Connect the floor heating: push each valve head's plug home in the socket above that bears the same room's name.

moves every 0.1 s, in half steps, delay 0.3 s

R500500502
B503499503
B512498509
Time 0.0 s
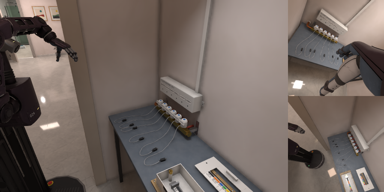C526 R393552477500600500600500509081t513490603i518589604m503590605r489590602l476588586e357515407

B526496518
B539494527
B549492535
B557491542
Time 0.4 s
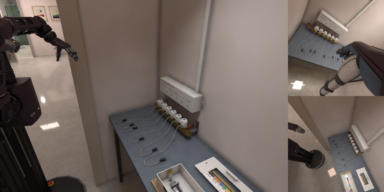C526 R393552477500600500599500510081t513490603i518589604m503590605r489590602l476588586e359515408

B563491546
B566490548
B566490548
B564491547
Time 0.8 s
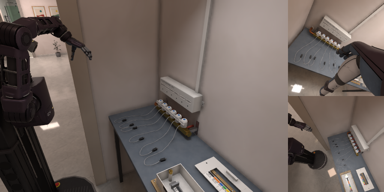C526 R412552484500600500598500521081t513490603i518589604m503590605r489590602l476588586e381515411

B559492543
B551492537
B541493530
B529495522
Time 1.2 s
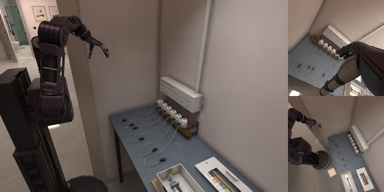C526 R434552496500600500594500534081t513490603i518589604m503590605r489590602l476588586e412515419

B516497512
hold
hold
hold
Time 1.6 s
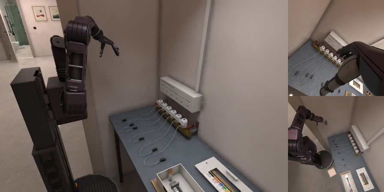C526 R445552505500600500591500542081t513490603i518589604m503590605r489590602l476588586e432515427

hold
hold
hold
hold
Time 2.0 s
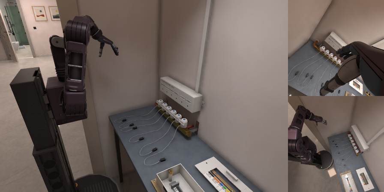C526 R444552505500600500591500542081t513490603i518589604m503590605r489590602l476588586e434515427

hold
R499496502
R499484502e500484500
R499466502e500466500
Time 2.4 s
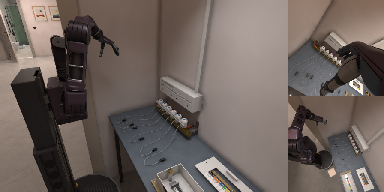C526 R445552505500600500591500542081t513490603i518589604m503590605r489590602l476588586e434515427

R499454502e500454500
R499452502e500454500
R499458502e500454500
R499472502e501464498
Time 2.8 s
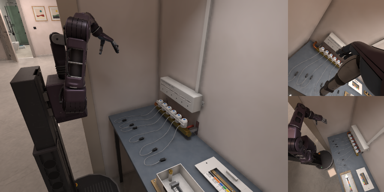C526 R445547505500600500591500542081t513490603i518589604m503590605r489590602l476588586e434511427

hold
hold
hold
hold
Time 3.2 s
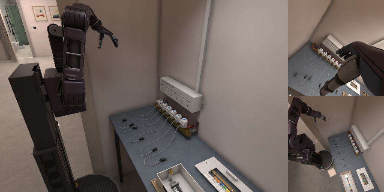C526 R445540505500600500591500542081t513490603i518589604m503590605r489590602l476588586e434502427

hold
E497505
E485522
E470543
E463554
E470544
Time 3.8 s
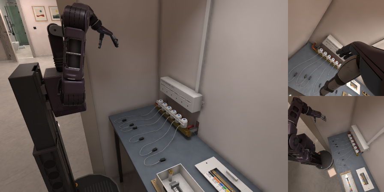C526 R445540505500600500591500542081t513490603i518589604m503590605r489590602l476588586e434502427

hold
hold
hold
hold
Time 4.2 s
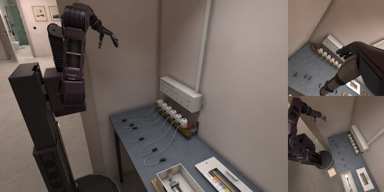C526 R445540505500600500591500542081t513490603i518589604m503590605r489590602l476588586e434502427

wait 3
Rm500497500
Ri498500500m500480498r500487501l500496502
Ri496500500m501457483r500463494l502476506
Ri495500500m502452463r502447471l505451493
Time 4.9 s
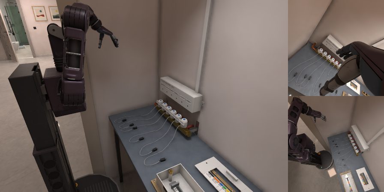C526 R445540505500600500591500542081t513490603i518589604m503590605r489590602l476588586e434502427

Rm501468462r502457456l506449470
Rm501487475r502480462l504469460
Rr501496481l501491469
Rm500499495l500500489
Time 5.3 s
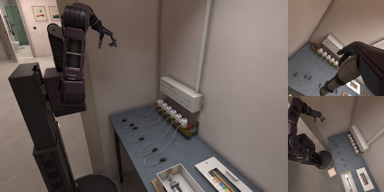C526 R445540505500600500591500542063t513490603i514589604m504542581r490544588l479552588e434502427

Rr500500498l500500496
R502504501502500505500r500500496l501501498
R508516502508504517500r500501497l500500499e518504491
R515534500514510535500r500500498l500500499e538508480
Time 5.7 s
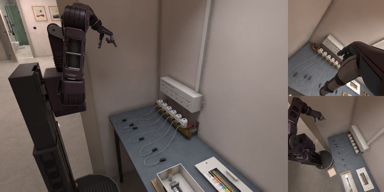C526 R445540505500600500591500542060t513489603i513587604m505536564r492534559l482532552e434502427

R522552499523518559500e562514467
R525566498532528583500e583524455
R529570498539542602500e597538443
R537570497540562618500e605554434
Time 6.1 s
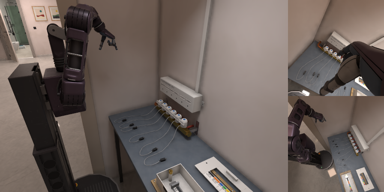C526 R445543505488599505591509539060t513489603i513587604m505536562r492534556l482532550e438503425

R549566494538580628500e605568425
R567568489532596636500e601582421
R584578480523606636500e589592418
R596594465511610633500e571598418
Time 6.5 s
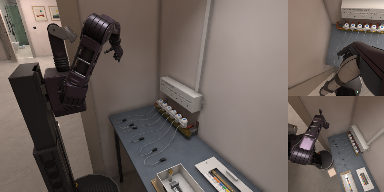C526 R451557506431555547570569520060t513489603i513587604m505536562r492534556l482532550e457510414

R593608452499606621500e551594424
R577618443491598606500e536586433
R554612441486582586500e522570444
R531594446485562566500
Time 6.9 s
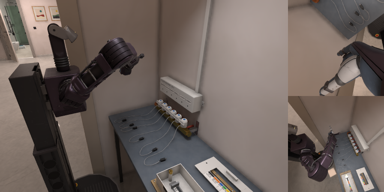C526 R470573502469489594490599508060t513489603i513587604m505536562r492534556l482532550e475529398

R515562463488538541500
R505530485493518519500
hold
R498498504
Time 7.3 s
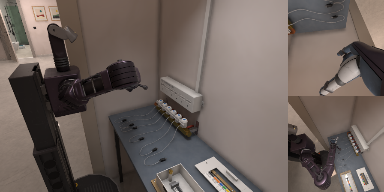C526 R483594490527497596443580519060t513489603i513587604m505536562r492534556l482532550e481544386

hold
hold
hold
hold
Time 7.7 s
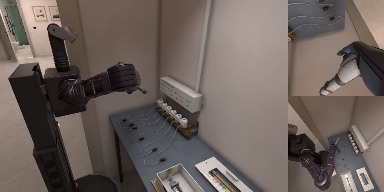C526 R483596489532500595440577520060t513489603i513587604m505536562r492534556l482532550e481546385

R497498503
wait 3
R500498504500502500500
R507496508501506503500
R520492514506514507500
R535486519510522511500
R551482519513530515500
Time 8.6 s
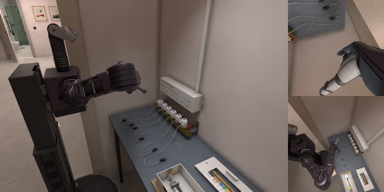C526 R483596489532500595440577521060t513489603i513587604m505536562r492534556l482532550e481546385

R566482515512538521500e516550490
R578484507513544528500e516562490
R590492495512550536500e514568484
R596500478509554542500e508568482
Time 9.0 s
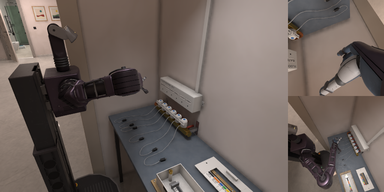C526 R492593492548497588438570536060t513489603i513587604m505536562r492534556l482532550e483550385

R595512460507554547500e503574479
R587524445504552553500e498574477
R576534432502550558500e491570472
R560538422498544561500e487560470
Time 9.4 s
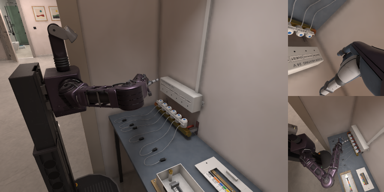C526 R512592489575509565440550563060t513489603i513587604m505536562r492534556l482532550e486563383

R544538419499536559500
R528536420500528557500
R514528427502522552500
R503524435502518547500
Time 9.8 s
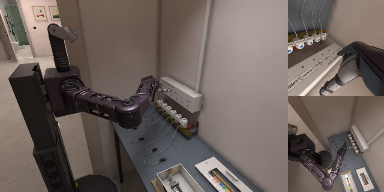C526 R528601474582542538449526582060t513489603i513587604m505536562r492534556l482532550e484577377

R497516446504512539500
R495510458504506530500
R494504471503504521500
R496502485
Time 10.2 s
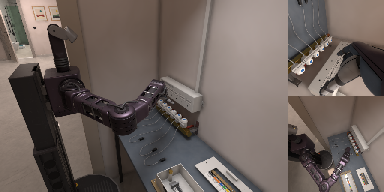C526 R530608458567569528455507589060t513489603i513587604m505536562r492534556l482532550e480578371

hold
hold
R497502501t500501500i500499500
R494516493500502500500t500512501i500488501
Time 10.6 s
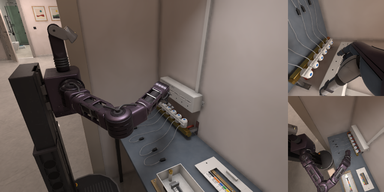C526 R529609453558576528457500590060t513489603i513587604m505536562r492534556l482532550e477579368

R492536483t500513501i500488501
R488558473500502500500t500515501i500490500
R487574465500504500500t500512500i500492499
R487584461t500513500i500490500
R484590458500504500500t500513500i500489500
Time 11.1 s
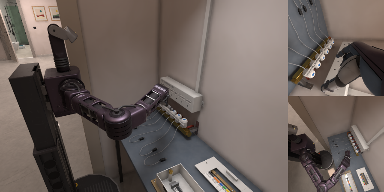C526 R529611452558576527458500591050t513495604i513580606m505536562r492534556l482532550e476580366

R484592458500506500500t500511500i500489500
R484590458t500512498i501487498m500500499r500500499l501501499
R484590458498504499500t500501500i500495500m501500500r500500499l501500500
R486590458498504499500t501506499i501492499
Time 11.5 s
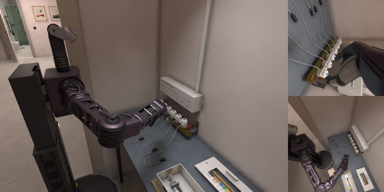C526 R527630443559576526460500592026t513513605i513566606m505536562r492534556l482532550e470584361

R486590458500506500500t502522492i503477491m500500499r500500498l500500499
R486590458t501508498i501492498m499500500r499500500l500501500
R485584460500504500500t499494502i499508502m500500501r500500501l500500501
R487574465498504499500m500500501l500500501
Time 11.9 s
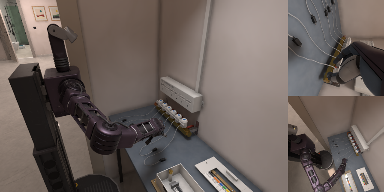C526 R524649434560576524463500593013t513521604i513557605m506536562r492534555l482533550e466588358

R491556476t499490503
R492540483500502500500
R495520491
hold
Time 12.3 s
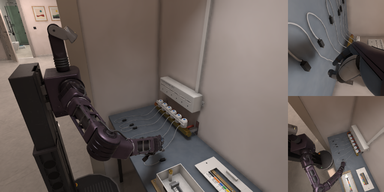C526 R521666425561576522467500594009t513524604i513555605m505536562r492534555l482533550e464594358

hold
R498498504
R498500504
R499512502
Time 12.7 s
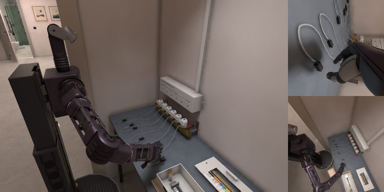C526 R520672422561576521468499595014t513520605i512558606m505536562r492534556l482533550e463597358

R501526503498498499500e498528508
R500534504500496500500e495538511
R498538504500496500500t500502500i500498500e495538511
R499532502e495534511
R501524503e496526509
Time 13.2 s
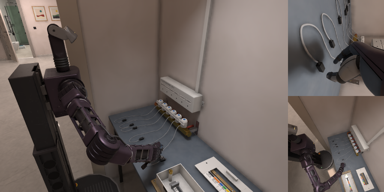C526 R521674423561576521467500594014t513520605i512558606m505536562r492534556l482533550e463599358

R499512502e497514505
Re499506502
hold
Rt500506500i501494500
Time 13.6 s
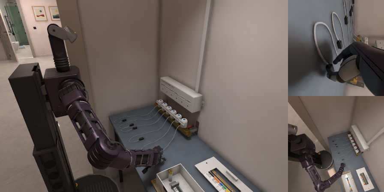C526 R521681423560576523465500594012t513522605i513557606m505536562r492534556l482533550e462606360

hold
Rt500506500i501494500
Rt500506500i500494500
Rt500503499i500496499
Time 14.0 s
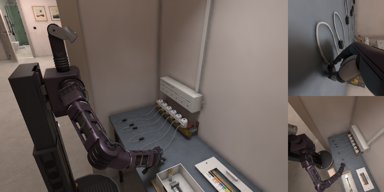C526 R521681423560576523465500594012t513522605i513556606m505536562r492534556l482533550e462607361

Rt501509497i501491497m500500499r500500499l500500499
Rt501514494i502486494m500500497r500500497l501500498
Rt502516494i503485494
Rt502517494i503485494m500500497l501500498
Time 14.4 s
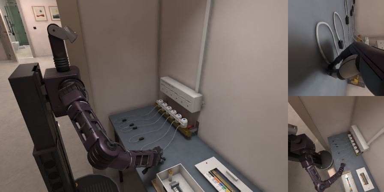C526 R521681423560576523465500594004t513527605i513551606m505536562r492534556l482533550e462606361

Rm500500497r500500498l501500498
Rr500500498
Rm500500497r500500498l500500498
hold
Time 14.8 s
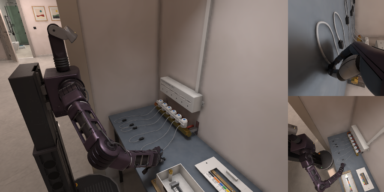C526 R521681423560576523465500594002t513528604i514550605m505536559r492534553l483533548e462606361

R499496502t502516495m500500497r500500498l500500498
R499476502
R499450502
R499422502500498500500m500501498r500501498l500501499
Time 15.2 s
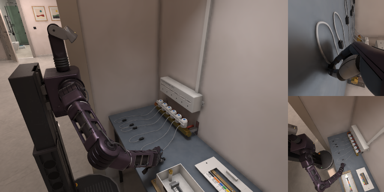C526 R521681423560576523465500594002t513529604i515550606m505537556r492534551l482533546e462606361

R499404506
R501394518
R503394532500498500500
R504398548500496500500
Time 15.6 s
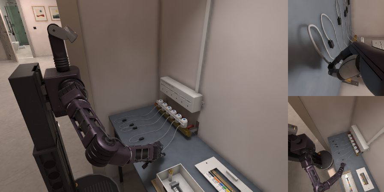C526 R521670423560576523465500594002t513529605i515550606m505537553r492534549l482533544e462600358

R506404564500496500500t503516494r499501499l500501499
R505420579501494498500
R506432591501494498500
R508442601501494498500
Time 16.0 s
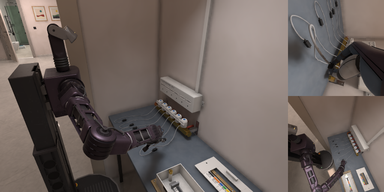C526 R521651429560576524463500593002t513529605i515550606m505538553r492534548l482534544e462589355

R509450604503494499500
R509452605503492499500
R509454604501492498500
R518458603501494498500
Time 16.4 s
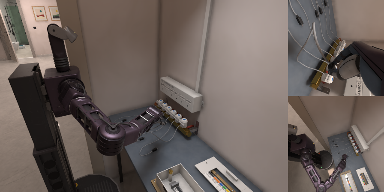C526 R523635449560575527459500591002t513529604i515550606m505538553r491535547l482535543e470592362

R531466600502494496500
R552478592
R571492579501496498500
R580504561
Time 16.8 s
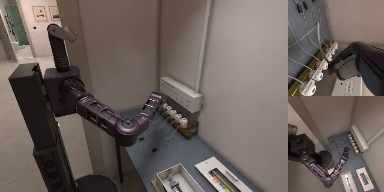C526 R527626470559575530454500589002t513529604i515550606m505538553r491535547l482535543e481596377

R577510547
R564510532
R545508521
R524504511
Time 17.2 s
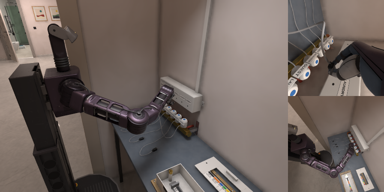C526 R541625485559574532452500588002t513529604i515550606m505538553r491535547l482535543e490598396

hold
hold
hold
hold
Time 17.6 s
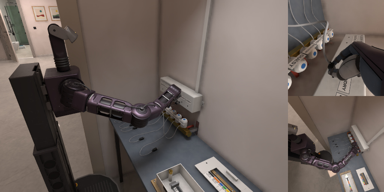C526 R550627489559574532452500588002t513529604i515550606m505538553r491535547l482535543e492599408

Rt503515495i501484494r500501499
R500500500
R506500501
R510498502501498498500
R509498504
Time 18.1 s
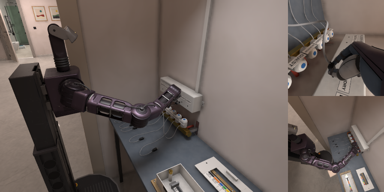C526 R550627489559574532452500588002t513529605i514550606m505538553r491535547l482535543e492599408

R509498504
R509498504
R509498504
Rt499514495
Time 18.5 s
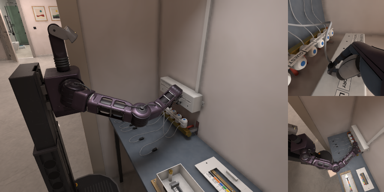C526 R552627489559574533452500587002t515529605i513550606m505537553r491536547l482535543e493599409

hold
Rt497514495
hold
hold
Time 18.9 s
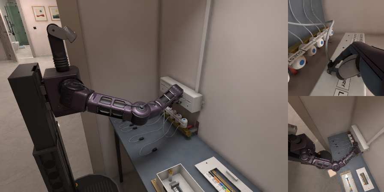C526 R553626490559573533451500587002t517529605i513550606m505537553r491536547l482535543e493599411

R506498501
hold
R507502499t496514495
hold
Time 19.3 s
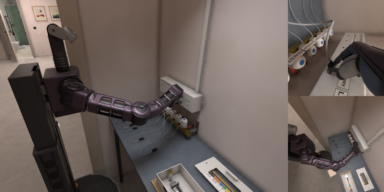C526 R553626490559574533451500587002t516529605i513550606m505537553r491536547l482535543e493599411

R505506503
R504506506
R503504508
R504500506
